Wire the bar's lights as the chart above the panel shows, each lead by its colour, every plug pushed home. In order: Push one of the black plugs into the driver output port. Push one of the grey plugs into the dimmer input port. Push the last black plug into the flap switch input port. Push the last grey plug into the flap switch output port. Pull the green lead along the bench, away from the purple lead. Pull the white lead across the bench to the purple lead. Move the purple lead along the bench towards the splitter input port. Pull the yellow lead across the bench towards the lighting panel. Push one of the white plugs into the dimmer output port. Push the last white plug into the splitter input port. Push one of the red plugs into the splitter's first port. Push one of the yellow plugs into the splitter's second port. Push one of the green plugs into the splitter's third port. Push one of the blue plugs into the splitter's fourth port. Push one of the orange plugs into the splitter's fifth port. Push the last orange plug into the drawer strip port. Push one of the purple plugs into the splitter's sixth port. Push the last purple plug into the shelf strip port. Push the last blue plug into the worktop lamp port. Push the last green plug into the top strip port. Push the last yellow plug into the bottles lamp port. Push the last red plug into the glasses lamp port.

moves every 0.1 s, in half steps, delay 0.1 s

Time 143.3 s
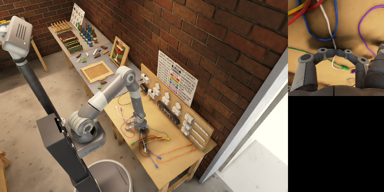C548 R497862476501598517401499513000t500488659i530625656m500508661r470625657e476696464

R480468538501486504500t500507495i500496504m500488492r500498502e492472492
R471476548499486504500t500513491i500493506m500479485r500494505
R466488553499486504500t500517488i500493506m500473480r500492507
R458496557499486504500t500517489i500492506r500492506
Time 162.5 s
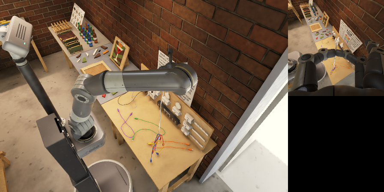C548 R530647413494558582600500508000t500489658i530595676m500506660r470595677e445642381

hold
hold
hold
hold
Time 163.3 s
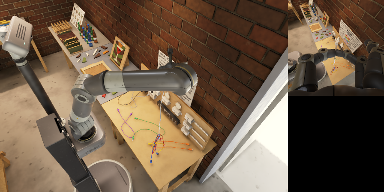C548 R530647413494558582600500508000t500489658i530595676m500506660r470595677e445642381

hold
R504516516510500501500
R509534529520500501500
R512538534524500502500
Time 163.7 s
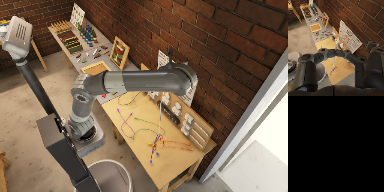C548 R531649416493553584600500508000t500489658i530595676m500507660r470595677e444641382

R511516530526500503500
R506422516541502502500
R501324502557502504500
R497398495531500502500
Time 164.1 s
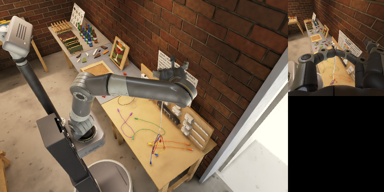C548 R533640421493528596600500508000t500489658i530595676m500507660r470595677e446642381

R498580499478500498500
R501638504461500498500
R499494504502500501500
R499352498543500503500
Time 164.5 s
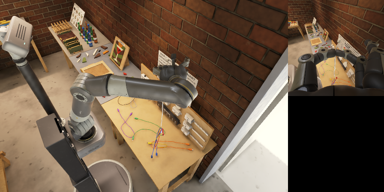C548 R533648422492535594600501508000t500489658i530595676m500507660r470595677e444642382

R498434491518500501500
R499610498468500498500
R498618506468500498500
R499456504512500501500
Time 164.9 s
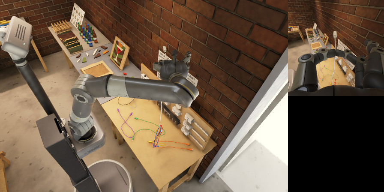C548 R532647421493534594600500508000t500489658i530595676m500506660r470595677e443641382

R500350494541500502500
R501468490508500500500
R501634502461500498500
R497620510466500497500
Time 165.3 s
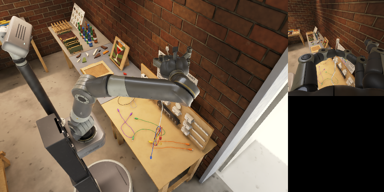C548 R533639420493527596600500507000t500489658i530595676m500506660r470595677e444642382

R497484503502498499500
R498426491518500501500
R501458490t500514491i500499500m500477484r500499500
R500490500504500501500t500515490m500476482
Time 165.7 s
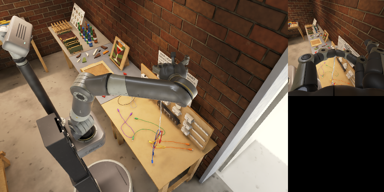C548 R532641420493529595600500507000t500489658i530595676m500506660r470595677e444642382

Rt500513491m500478484
R499500502t500515490m500476482
Ri500501500m500474481r500501500
hold
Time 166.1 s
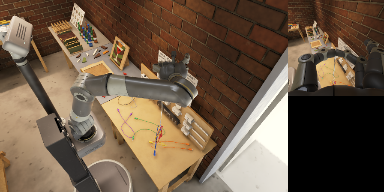C548 R532640421493528596600500508000t500489658i530593676m500506660r470594677e444642382

R499498502
hold
R499498502
R499498502
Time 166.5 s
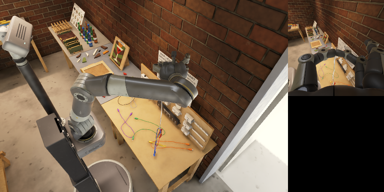C548 R532640421493528596600500508000t500489658i530595676m500506660r470595677e444642382

hold
hold
hold
hold
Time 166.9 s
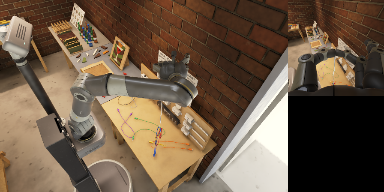C548 R532640421493528596600500508000t500489658i530595676m500506660r470595677e444642382

hold
hold
hold
R505496483498504499500
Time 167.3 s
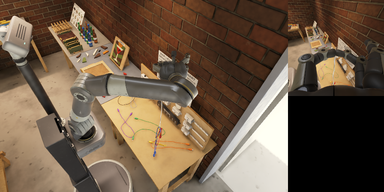C548 R532640421493528596600500508000t500489658i530595676m500506660r470595677e444642382

R512494464494508498500
R515494452494512498500
R515494452494512500500
R514494454494512500500
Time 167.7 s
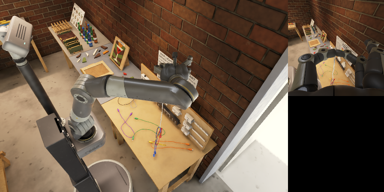C548 R535639413499532595600499501000t500489658i530595676m500506660r470595677e445643379

R514494454492512498500
R515492452492512498500
R515492452494512500500
R515494452494512500500
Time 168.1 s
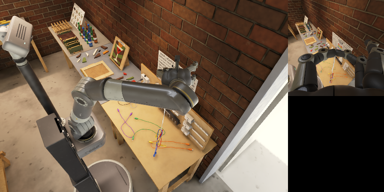C548 R538638403508537593600499492000t500489658i530595676m500506660r470595677e447644376

R514498454492512500500
R511512457487510501500
R508528463483506502500
R501544480481502503500
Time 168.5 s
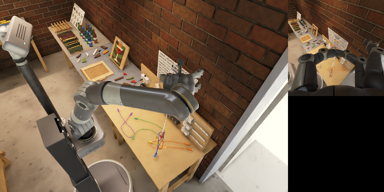C548 R541639393515544588599498484000t500489658i530595676m500506660r470595677e449646373

R496558499479498503500
R490562514479494503500
R487562517479492503500
R486564515478492505500
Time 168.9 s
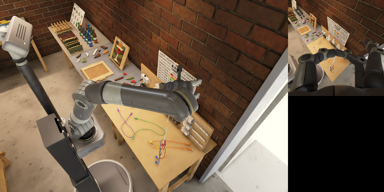C548 R540652393512557581599498487000t500489658i530595676m500506660r470595677e446644376

R486564515478492505500
R484564521479492503500
R481562526479492503500
R478560529481492503500t500516489
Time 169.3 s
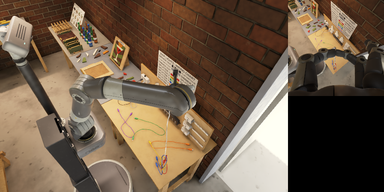C548 R537667396506569572600499493000t500489658i530595676m500506660r470595677e442641382

R475558533483490504500
R474556537483490502500
R471554540483492502500
R468552545483492504500
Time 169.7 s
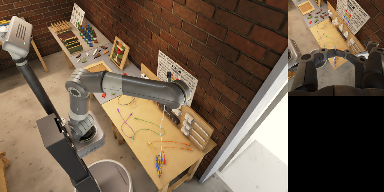C548 R531680404499578563600501500000t500489658i530595676m500506660r470595677e436638388

R467552547484490504500
R469552546485490502500
R468552545485490502500
R465550547487490503500
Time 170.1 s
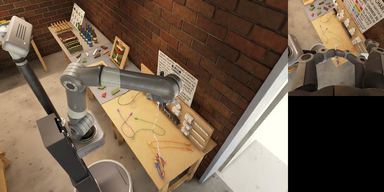C548 R524692414493585553600504507000t500489658i530595676m500506660r470595677e430636394

R467550549487492503500
R469552548485492500500
R469554548485490500500
R466558551487490501500
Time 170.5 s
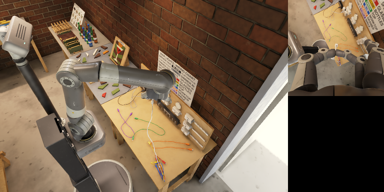C548 R517704424489589543599506513000t500489658i530595676m500506660r470595677e425636398

R468560552488492499500
R469566554488494499500
R471570556488496497500
R472578559490498497500
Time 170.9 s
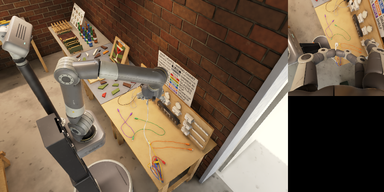C548 R509719436486593534598508518000t500489658i530595676m500506660r470595677e422635401

R474582561493498496500
R477590566493500494500
R478596569495504495500
R477598571496504493500
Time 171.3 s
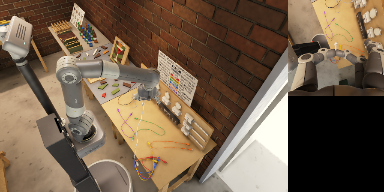C548 R504738450488595528598507518000t500489658i530594676m500506660r470595677e426636402

R478596569496504493500
R476598568496504493500e553510501
R478598569496504493500
R483598566496504493500
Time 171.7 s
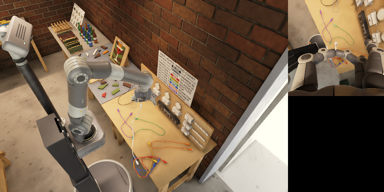C548 R499760465492597524599504515000t500489658i530594676m500506660r470595677e438638403

R483600564494502492500
R486600561492504492500
R490600555489504493500
R493598550487504493500e563546576
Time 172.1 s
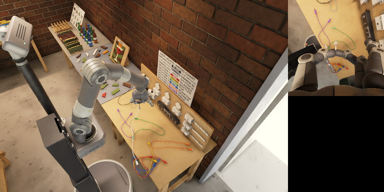C548 R495782479497598518599501513000t500489658i530594676m500506660r470595677e456646413

R498598547486504492500
R501598544484504492500
R502600540484502492500
R504600538482502491500
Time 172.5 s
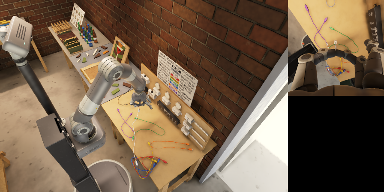C548 R495804489501600507599498511000t500489658i530594676m500506660r470595677e465658434

R505600536482504491500
R505600536482504491500
R508596533484504492500
R510590525487502493500
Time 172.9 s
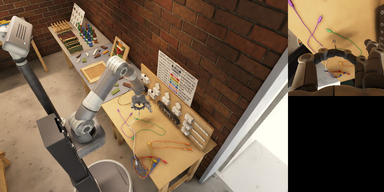C548 R495826497505600493600496509000t500489658i530594676m500506660r470595677e467676457

R512584518489502493500e505576559
R512578509493502494500e506572547
R513572505495500497500
R514568502497500497500
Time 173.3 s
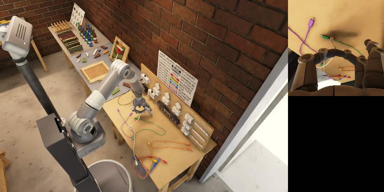C548 R497844500508599486599493508000t500489658i530594676m500506660r470595677e469692468

R514564502t500516490m500475482
R513556499499500498500t500508497i500507497m500485492r500507496
R511546499499500498500t500487509i500517491m500511507r500517491
R506528500t500472512i500526483m500532511r500521488
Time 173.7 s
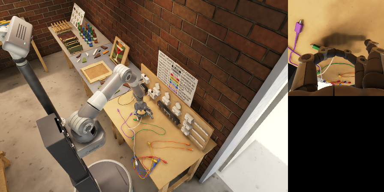C548 R500858500509598483599492508000t500488659i530598675m500506661r470598675e470703472

R502508501501500498500t500466511i500522485m500539512r500519487
R501486498t500475506i500514489m500528507r500512491
R499468498t500487502m500512502r500505496
R500452500r500505496
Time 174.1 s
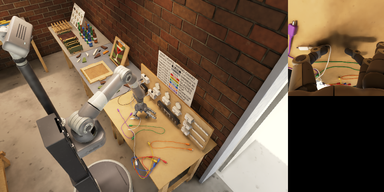C548 R500858500510598483599491508062t500457671i530623658m500543674r470619662e469701472

R500442500r500505495
R500440500
R500442500r500504496
R500450500r500503497
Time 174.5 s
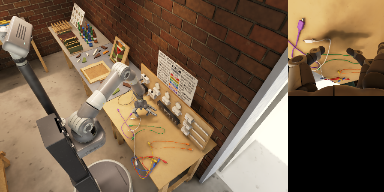C548 R500846500510598484599491508067t500454672i530624657m500544674r470621661e467691469

R500462500r500503497
R500480500
Rr500503497
Rr500503497
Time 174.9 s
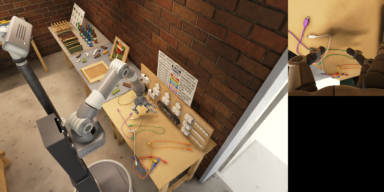C548 R500839500510598484599491508066t500454671i530624657m500544674r470619662e466687467

Rr500503497
Rr500503497
Rr500503497
R501500498
R501500496r500505496
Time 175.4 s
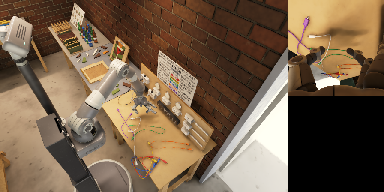C548 R500839500510598483599491508066t500454671i530624657m500544674r470616665e466687467

hold
Rr500506495
Rr500505496
Rr500505496
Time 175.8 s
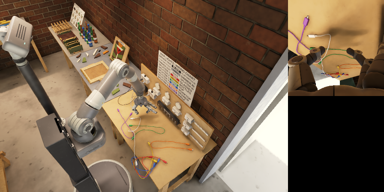C548 R501839500510598483599491508066t500454671i530624657m500544674r470621660e466687467

R501500490500502500500t500505494m500492488
R506496469500506500500t500511488m500488487
R513490441499510502500t500512488m500489490e518478470
R518486414501516502500m500490496e527468453
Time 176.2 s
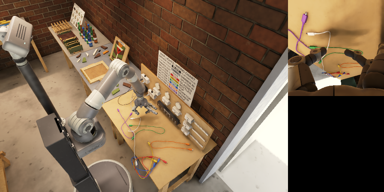C548 R502838493509598483600492503045t500464662i530624657m500533662r470623659e468685464

R522488392501520502500t500504496m500491499e528466447
R522490384499524502500t500502499m500494499e529470444
R522494382499524504500t500502501m500496500e532476442
R522498382499524504500t500505502e534482441
